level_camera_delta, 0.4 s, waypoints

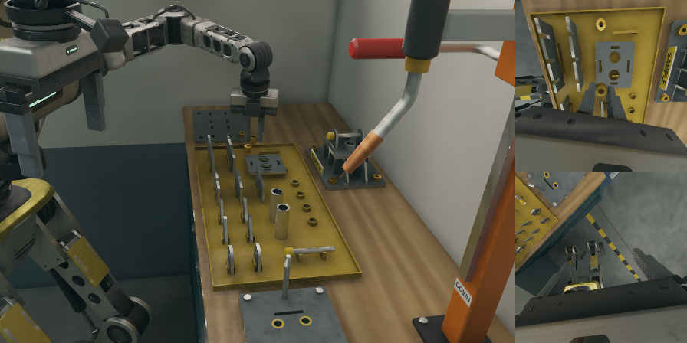R -204 258 500, 0 100 0, -27 0 -96, 110. L 13 540 1114, 2 100 9, 99 -1 -10, 20. Base. Camera 653, 2 50 87, 100 -4 0

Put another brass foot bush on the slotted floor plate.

R500500500 L430500645506501500480 B500500500
